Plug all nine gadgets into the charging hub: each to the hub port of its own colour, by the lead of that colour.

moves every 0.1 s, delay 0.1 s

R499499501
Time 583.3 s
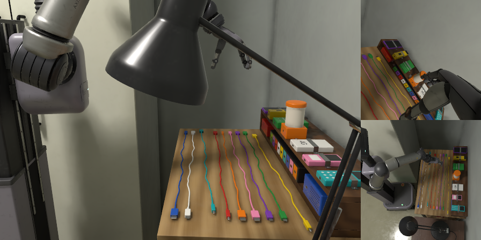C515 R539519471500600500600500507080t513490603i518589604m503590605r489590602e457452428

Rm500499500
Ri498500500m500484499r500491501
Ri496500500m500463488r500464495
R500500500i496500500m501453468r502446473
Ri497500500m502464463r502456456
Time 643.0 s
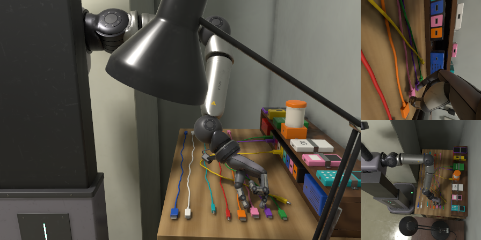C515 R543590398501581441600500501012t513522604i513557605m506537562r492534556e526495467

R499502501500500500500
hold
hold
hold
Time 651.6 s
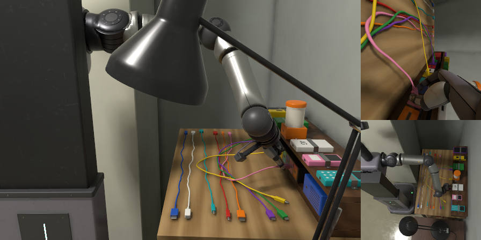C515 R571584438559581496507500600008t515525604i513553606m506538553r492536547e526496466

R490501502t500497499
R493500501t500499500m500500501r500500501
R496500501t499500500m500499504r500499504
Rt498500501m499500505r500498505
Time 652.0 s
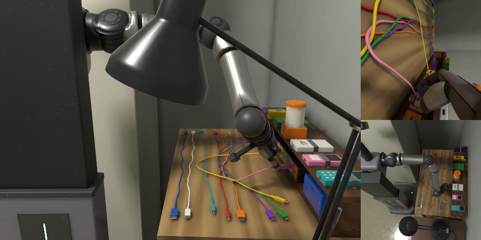C515 R568584438559581495509500600012t515522604i513556606m506538554r492536547e526495467

Rm499500505r500498506
Rt498500500i499500499m500500503
Rm500500502r500500503
Rm500500502
R499499500t499505500i500496500m500499503
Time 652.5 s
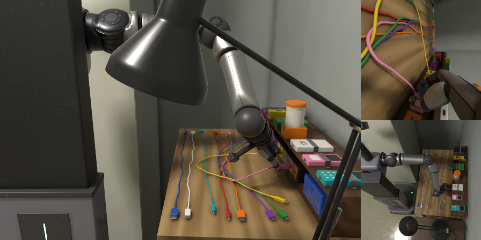C515 R568584438559581495509500600011t513522604i513556605m505538560r492534554e526495467

R498500498500499498500t500504500r500500501
R498500498500498497500t500504500
Rt500504500i500496500
Rt500504500i501496500
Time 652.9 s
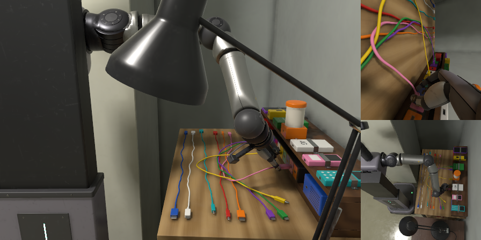C515 R568584438560580495508500600005t513527604i513552605m505536562r492534555e526496466

Rt500504500i501496500
Rt500504500i501495500
Rt500504500i500496500
R500499500500500501500t500504500i500495500
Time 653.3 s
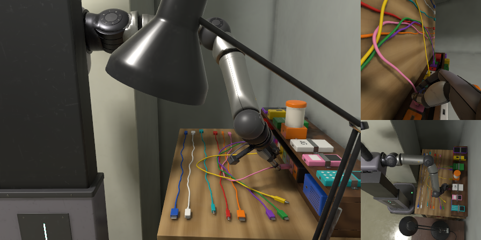C515 R568584438561579496507500600000t513531605i514547606m505536562r492534555e526496466

R503497500500500502500t500504499i500496499
R505497499500500503500t501511496i502489496m500500498r500500498
R506497499t501518493i503482492m500500497
R507498499t501519493i503481492r500500497
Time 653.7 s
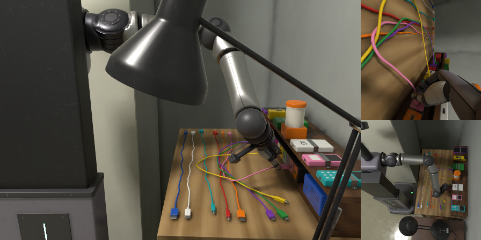C515 R568584437559581496507500600000t514532605i514546606m505537561r492534555e526496466

R508499499m500500497
R509500499m500500497r500500498
R511500499i501480491r500500498
R511500499m500500497r500500498
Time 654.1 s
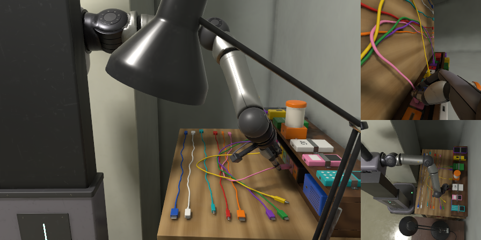C515 R569584437558581496507500600000t516534605i516547607m505537557r492534552e526497465

R511499499
R508499500m500500498r500500498
R504499502m500500498r500500498
R501499504
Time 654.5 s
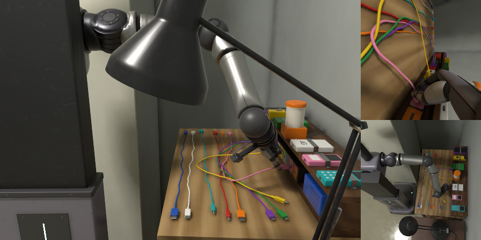C515 R569584437558582496507500600000t516534605i515547606m506537555r492534550e526497465

hold
Rm500501499r500501499
hold
hold
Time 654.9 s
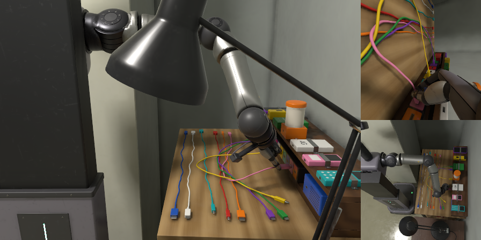C515 R569584437558581496507500600000t515534605i515547606m506537553r492534548e526496466

R503498501
R503497501r499501499
R505497500
R507498500
